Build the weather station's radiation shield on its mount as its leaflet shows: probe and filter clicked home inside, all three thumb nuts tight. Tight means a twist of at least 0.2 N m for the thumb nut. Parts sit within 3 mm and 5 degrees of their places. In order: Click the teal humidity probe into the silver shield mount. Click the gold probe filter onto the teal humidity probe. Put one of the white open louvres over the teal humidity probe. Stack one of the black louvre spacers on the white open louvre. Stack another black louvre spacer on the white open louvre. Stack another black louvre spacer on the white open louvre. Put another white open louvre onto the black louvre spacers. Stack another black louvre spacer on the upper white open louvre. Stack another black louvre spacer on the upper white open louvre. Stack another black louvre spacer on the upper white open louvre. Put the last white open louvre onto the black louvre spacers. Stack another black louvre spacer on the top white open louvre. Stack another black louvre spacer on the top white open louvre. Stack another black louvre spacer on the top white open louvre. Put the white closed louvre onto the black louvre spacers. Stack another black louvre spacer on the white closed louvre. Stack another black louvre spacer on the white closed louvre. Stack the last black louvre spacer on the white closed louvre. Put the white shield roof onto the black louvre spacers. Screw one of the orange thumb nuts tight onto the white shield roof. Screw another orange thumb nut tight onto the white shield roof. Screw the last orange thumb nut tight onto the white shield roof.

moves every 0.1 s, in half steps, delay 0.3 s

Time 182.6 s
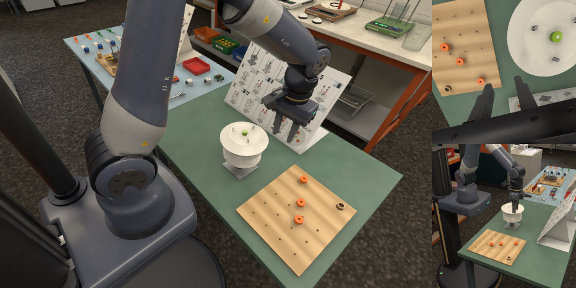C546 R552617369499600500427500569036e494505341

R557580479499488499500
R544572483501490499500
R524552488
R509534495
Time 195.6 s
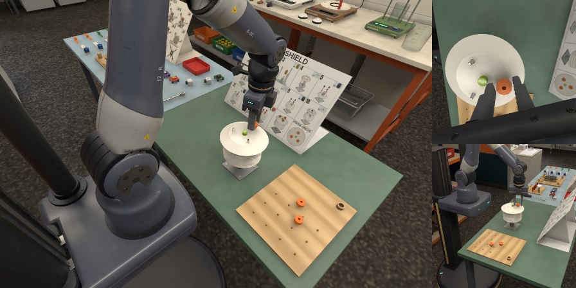C546 R531618385500600500540500592030e483502345

R499500499501388501500
R499500499501390501500
R501500499500390500500
R501498499500390500500
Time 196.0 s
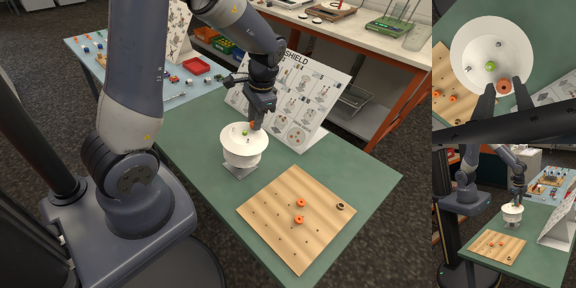C546 R531618385500600500459500591030e483502345

R499498499500388500500
R499498499500390500500
R499500499500390500500
R501500499500388500500
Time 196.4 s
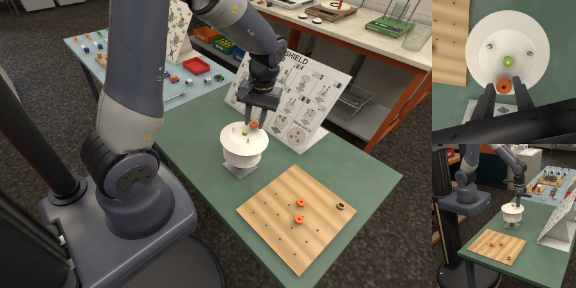C546 R531618385500600500405500530030e483502345

R501498499500390500500
R499498499500390500500
R499498499503388500500
R499500499501388501500
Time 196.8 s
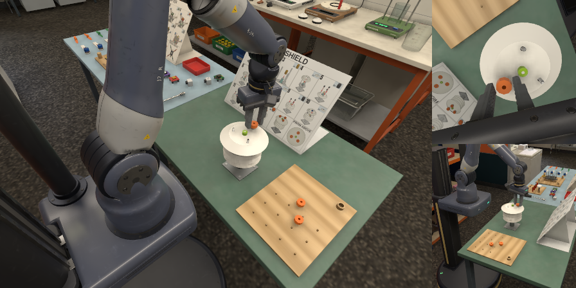C546 R531618385500600500413500450030e483502345

R500500497500392500500
R500500500500402500500
R500498500500442500500
hold
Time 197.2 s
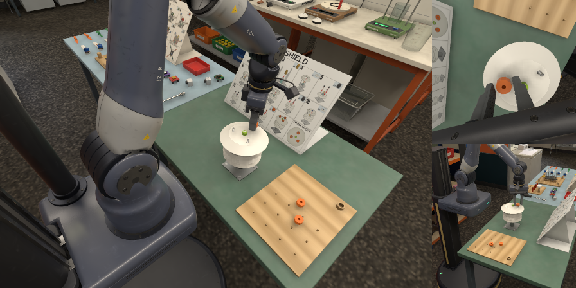C546 R531618384500600500480500402030e483502345

R500498497501498499500
R500500497501500499487
hold
hold
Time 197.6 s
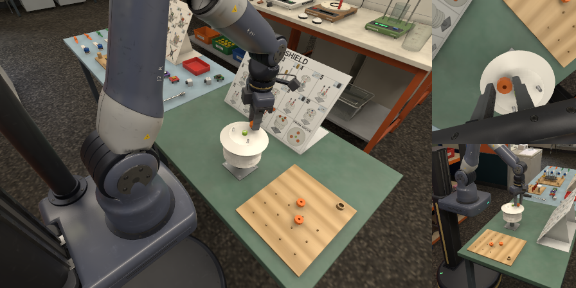C546 R531617385500600500516500401030e483502345

hold
R499498499500510500500
R499498499500550500500
R499498499500590500500
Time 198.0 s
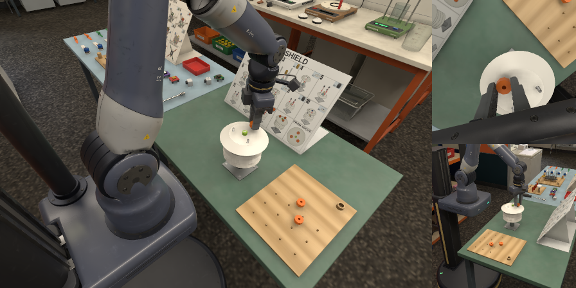C546 R531617384501600501516500401023e483502345

R500498500500608500500
R500498500500610500500
R500498500500612500500
R500498500500608500500
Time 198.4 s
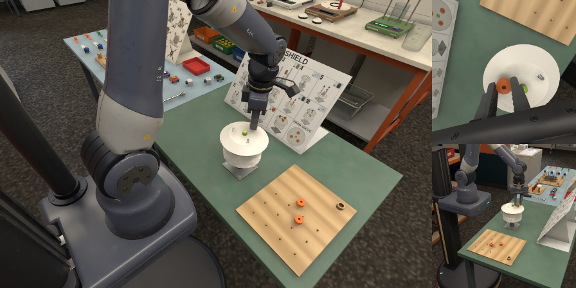C546 R531617384501600500470501404023e483502345

R500498500500610500500
R500498500500612500500
R500498500500610500500
R499500499501608499500
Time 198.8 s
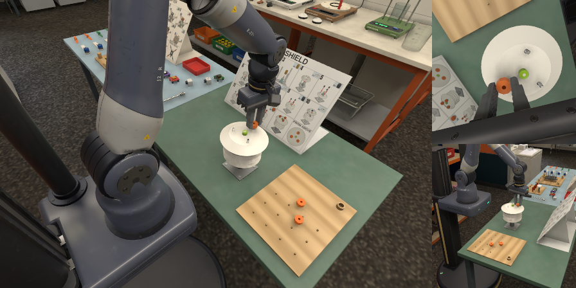C546 R531618384500600500409500458023e483502345

R499500499501610499500
R499500499500610500500
R499500499500610500500
R499500499500612500500
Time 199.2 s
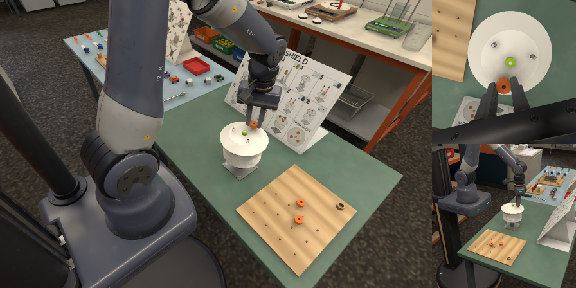C546 R531618385500600500408500539023e483502345

R499500499500610500500
R499500499500610500500
R499500499500610500500
R499500499500612500500
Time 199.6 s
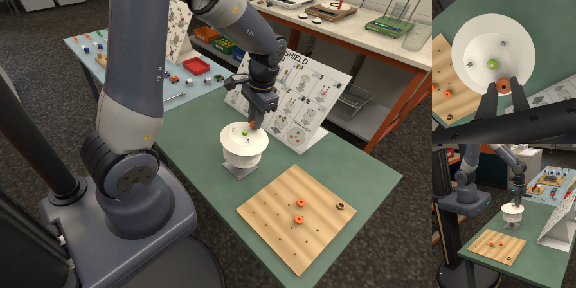C546 R531618385500600500468500595023e483502345

R499500499500612500500
R499500499500612500500
R500500500500608500500
R500500500500610500500
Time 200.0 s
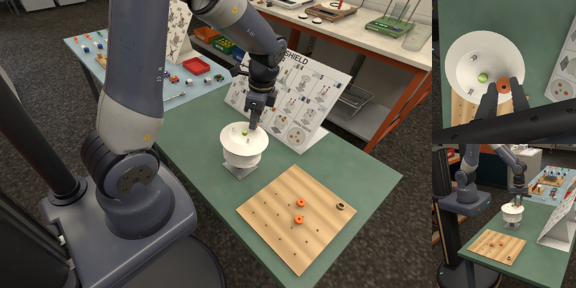C546 R531618384500600500548500587023e483502345

R500500500500610500500
R500500500500608500500
R500500500500610500500
R500500500500600500500
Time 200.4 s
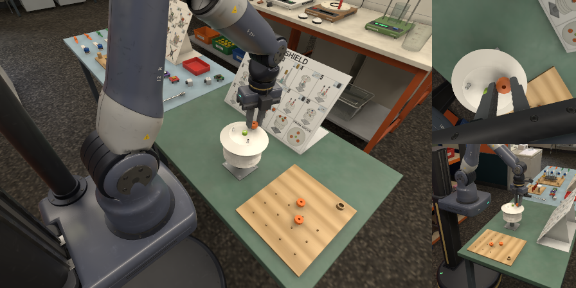C546 R531618384500600501597500523023e483502345

R500500500500560500500
R500500500500522500500
hold
hold
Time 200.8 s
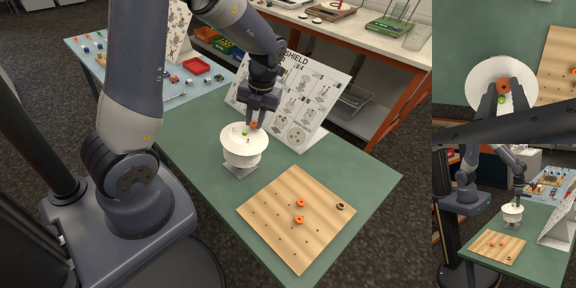C546 R531618384500600501587500450023e483502345

R500498500500500500510
R500498500500500500508
hold
hold
R499500499500490500500
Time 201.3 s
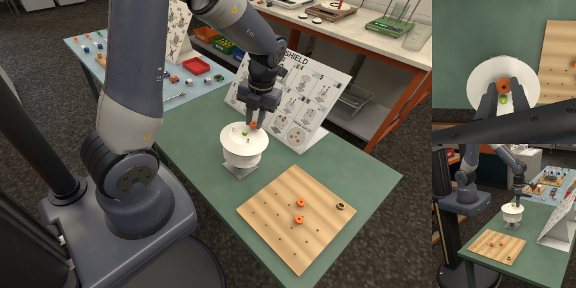C546 R531618384500600500585500447024e483502345

R499500499500448500500
R500500497500408500500
R500500497500392500500
R500500500501392501500
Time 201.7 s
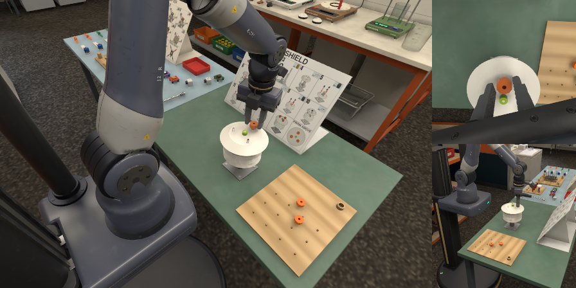C546 R531618385500600500586500449031e483502345

R500498500501390501500
R500498497500388500500
R500500497500390500500
R499500499500390500500
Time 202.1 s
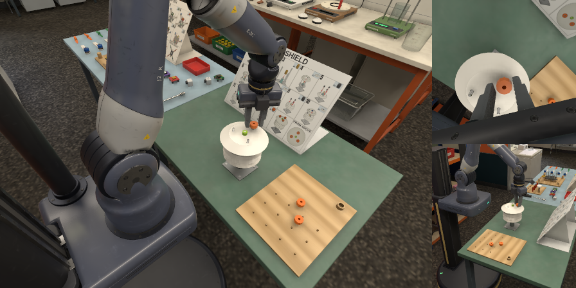C546 R531618385500600500598500521031e483502345

R500500500500390500500
R500498500500390500500
R500498497501390501500
R500498497501390501500
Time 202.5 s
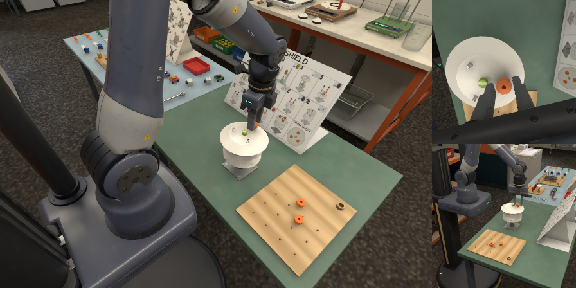C546 R531618385500600500549500587031e483502345

R499500499500390500500
R500500500500388500500
R499500499500390500500
R500500497500392500500
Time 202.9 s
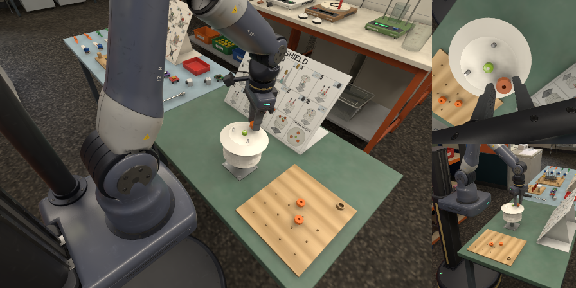C546 R531618384500600500469499595031e483502345

R499498499500388500500
R500498500500390500500
R501498499500388500500
R500500497500388500500
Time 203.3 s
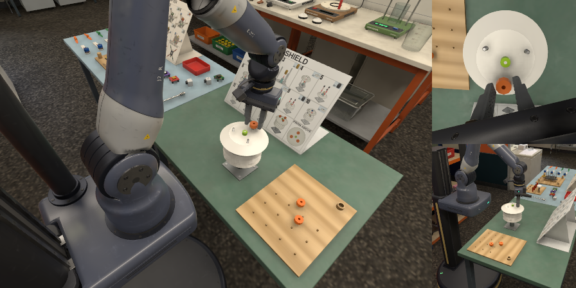C546 R531618385500600500413500549031e483502345

R499500499501392501500
R499500499501388501500
R500500497500390500500
R500498497500392500500
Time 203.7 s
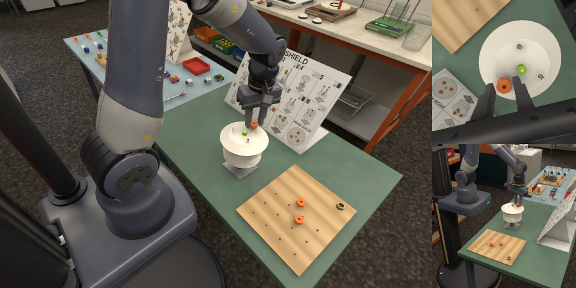C546 R531618385500600500409500460031e483502345

R500498500500390500500
R500500500501402499500
R500500500501438499500
R499498499500480500500
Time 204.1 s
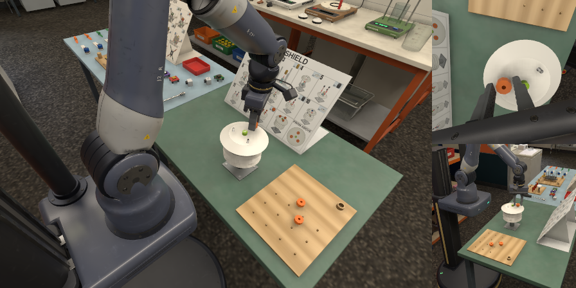C546 R531618384500600500469500405031e483502345

hold
R500500497500500500487
hold
hold
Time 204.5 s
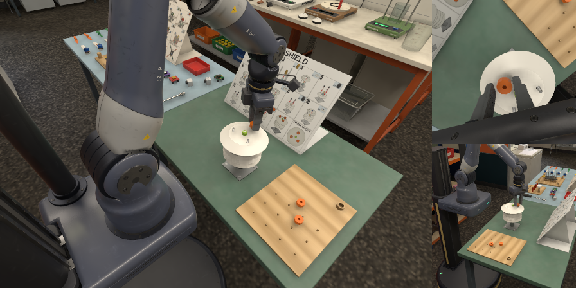C546 R531618385500600500516500401031e483502345

hold
R500498500500512500500
R500498500500552500500
R500500500500590500500
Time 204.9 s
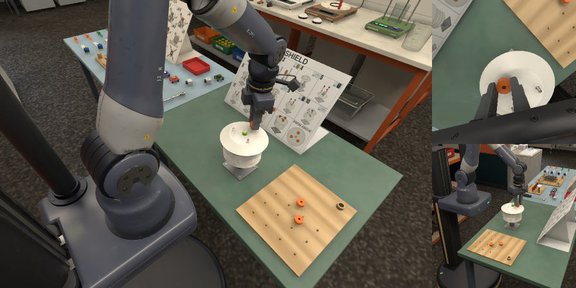C546 R531618384500600500516500401023e483502345

R500500500500606500500
R500498500500610500500
R500498500500612500500
R500500500500610500500
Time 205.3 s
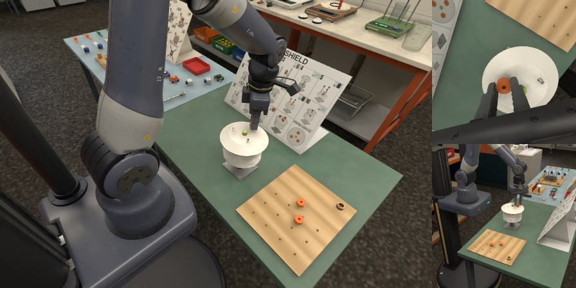C546 R531618384500600500480500402023e483502345

R500500500500610500500
R500500500500608500500
R500500500501610499500
R500498500501610499500
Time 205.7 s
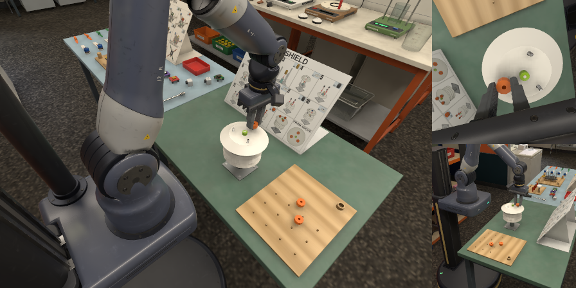C546 R531618384500600500419500441023e483502345

R500500500500608500500
R499500499500610500500
R499500499500612500500
R499500499500612500500
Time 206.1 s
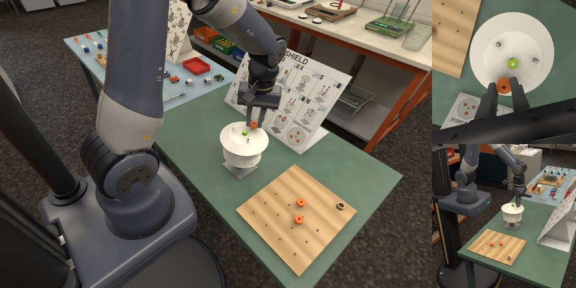C546 R531618384500600501404500529023e483502345

R499500499500610500500
R500500500500610500500
R500500500500612500500
R500500500500610500500
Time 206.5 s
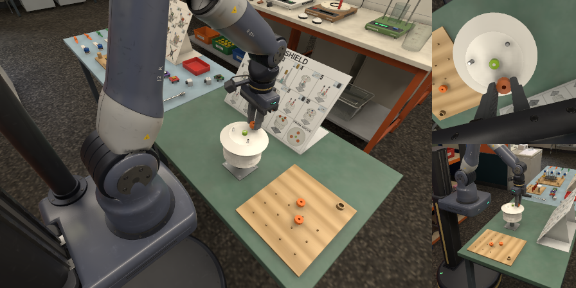C546 R531618384500600501458500591023e483502345

R500500500500610500500
R500500500500608500500
R500500500500612500500
R500500500500612500500
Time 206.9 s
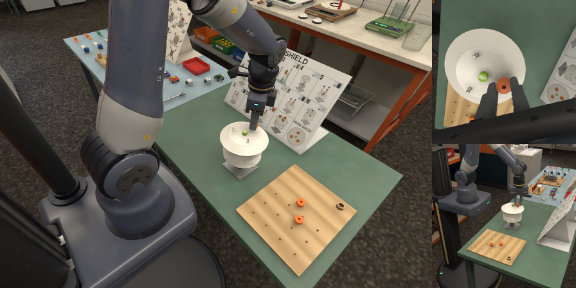C546 R531618384500600501540499592023e483502345

R500500500500610500500
R500500500500610500500
R500500500500610500500
R500500500500602500500
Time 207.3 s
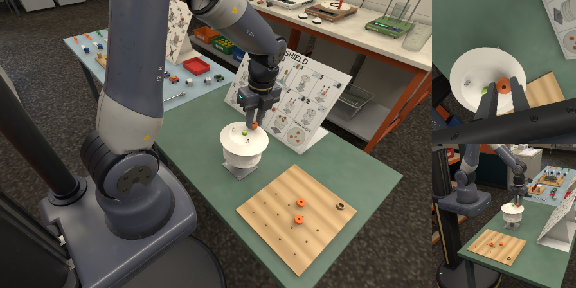C546 R531618384500600500595500532023e483502345

R500500500500560500500
hold
hold
R500500500500500500510
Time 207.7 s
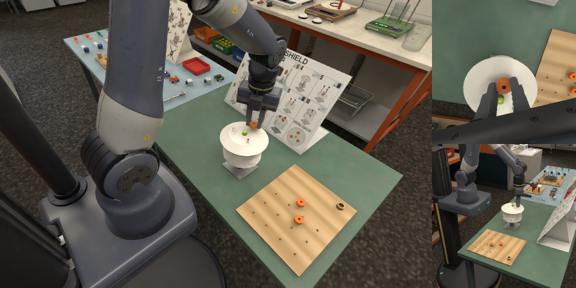C546 R531618384500600500589500455023e483502345

R500500500500500500508
hold
hold
hold
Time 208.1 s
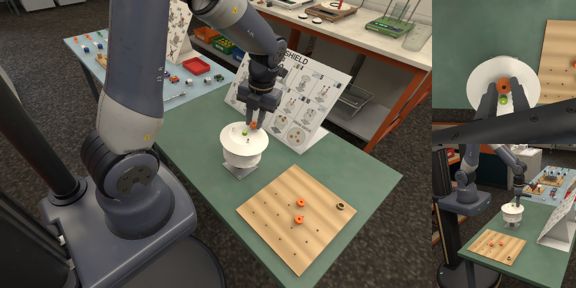C546 R531618385500600500585500447025e483502345

R500498497500470500500
R499498499500426500500
R499498499500398500500
R499500499501390501500
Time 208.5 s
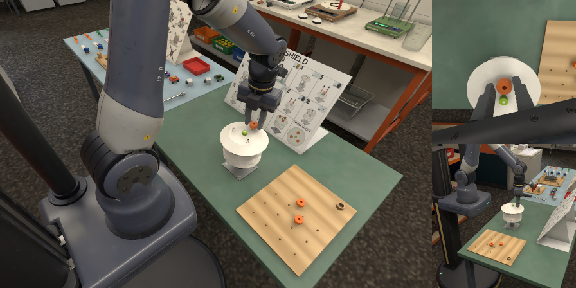C546 R531618385500600500586500450031e483502345

R500500497501388501500
R500500497500388500500
R499498499501390499500
R500498500501390501500
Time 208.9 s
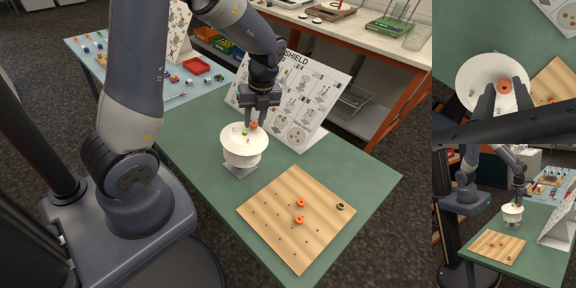C546 R531618385500600500599500511031e483502345

R501500499500390500500
R500500497500390500500
R499498499500388500500
R499498499500390500500
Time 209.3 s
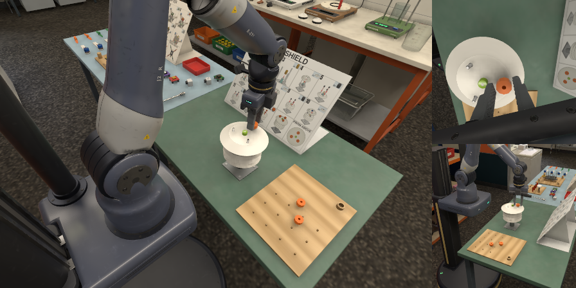C546 R531618385500600500549500587031e483502345

R499500499500392500500
R499500499500392500500
R501500499500390500500
R501498499500390500500
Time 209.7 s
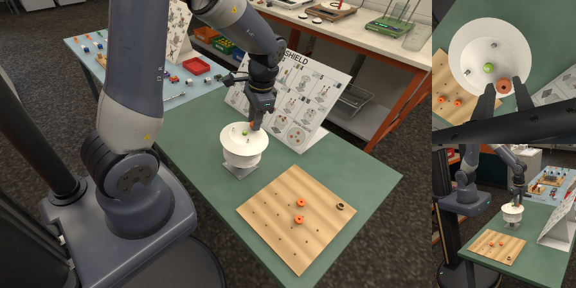C546 R531618385500600500468500595031e483502345

R500498497500390500500
R499500499500388500500
R499500499500388500500
R500500500500390500500
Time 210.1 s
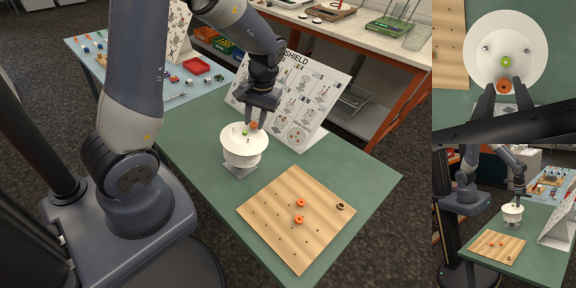C546 R531618385501600500409500540031e483502345

R500498500500390500500
R499498499500388500500
R500500497500390500500
R500500497500388500500
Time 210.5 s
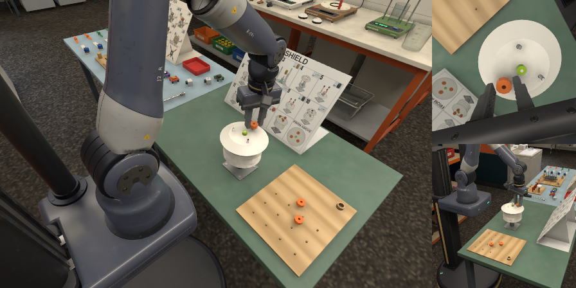C546 R531618385500600501409501459031e483502345

R500500500500390500500
R499498499500390500500
R500498497500420500500
R500498497500464500500
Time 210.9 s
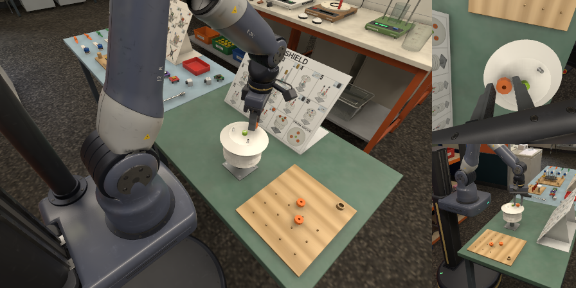C546 R531618385500600500470501405031e483502345

hold
R500500500500500500487
hold
hold
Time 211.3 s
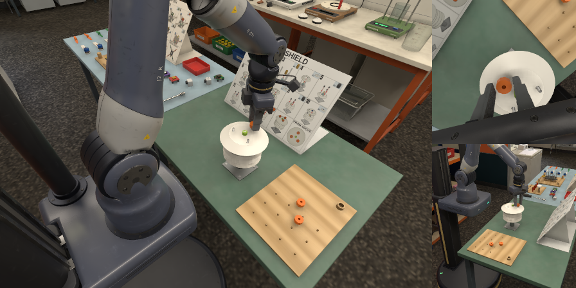C546 R531618384500600500516500401031e483502345

hold
hold
R500500500500528500500
R500500500500574500500
R500500500500602500500
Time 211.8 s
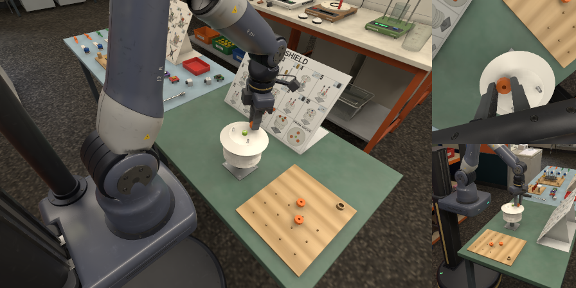C546 R531618384500600500516500401023e483502345

R500500500500612500500
R500500500500614500500
R500500500500610500500
R500500500500612500500
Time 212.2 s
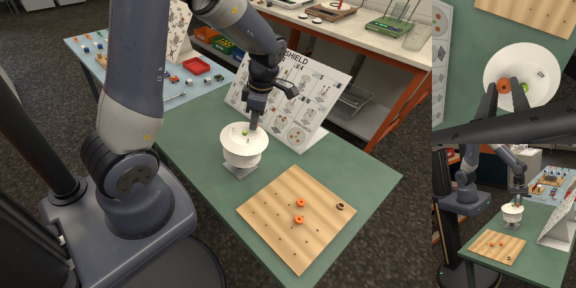C546 R531618384500600500460500408023e483502345

R500500500500610500500
R500500500500610500500
R500500500500610500500
R500500500499610499500
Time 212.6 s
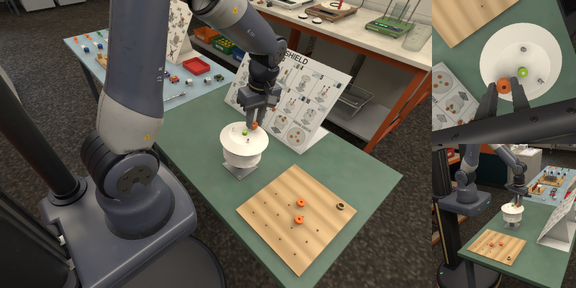C546 R531618384500600500405500468023e483502345

R500500500499610499500
R500500500501612499500
R500500500501612499500
R500500500500612500500
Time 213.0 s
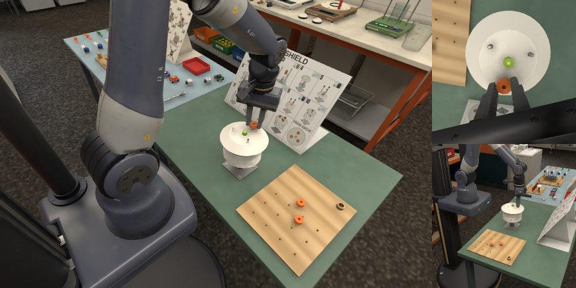C546 R531618384500600500412500548023e484502345

R499500499500612500500
R499500499500608500500
R500500500500610500500
R500500500500612500500
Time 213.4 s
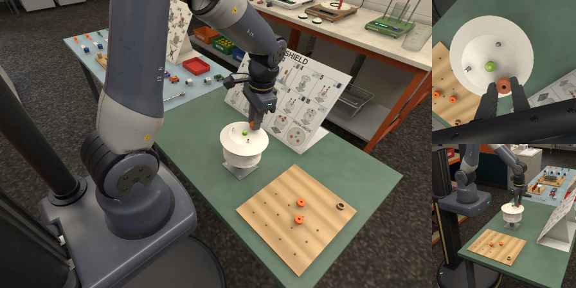C546 R531618384500600500478500598023e483502345

R500500500500608500500
R500500500500610500500
R500500500500612500500
R500500500501612499500
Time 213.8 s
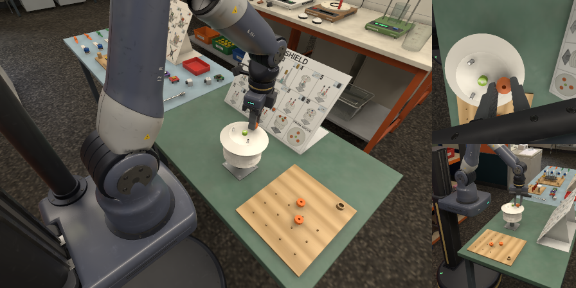C546 R531618384500600500557500582023e483502345

R500500500501610499500
R500500500500610500500
R499500499500610500500
R499500499500580500500
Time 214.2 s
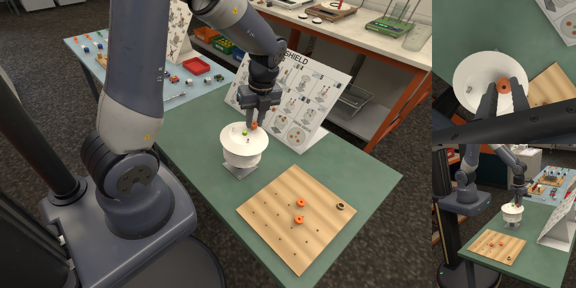C546 R531618385500600501599500513023e484502345

R499500499500538500500
hold
hold
R499500499500500500510
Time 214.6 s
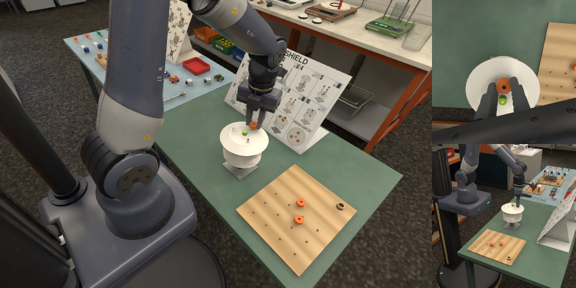C546 R531618385500600501585500448023e483502345

R499500499500500500508
hold
hold
R501498499500488500500
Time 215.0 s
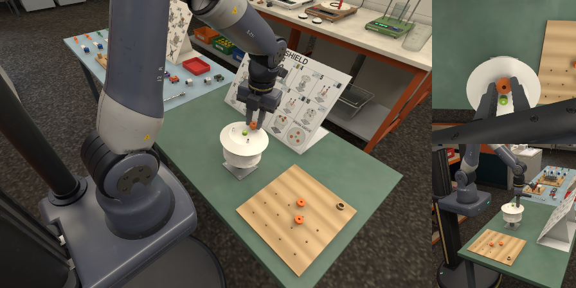C546 R531618384500600501585500447028e483502345

R501498499500448500500
R499500499500410500500
R499500499500394500500
R500500500500390500500
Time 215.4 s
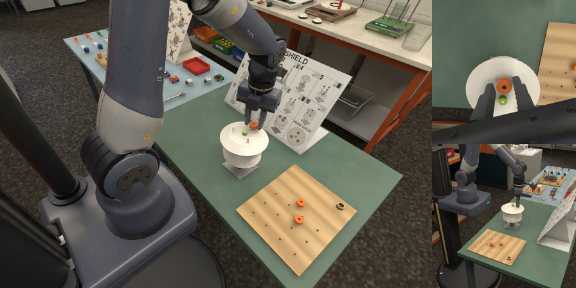C546 R531618385500600501589500455031e483502345

R501498499500388500500
R500498497501388501500
R499498499501390501500
R499500499500390500500
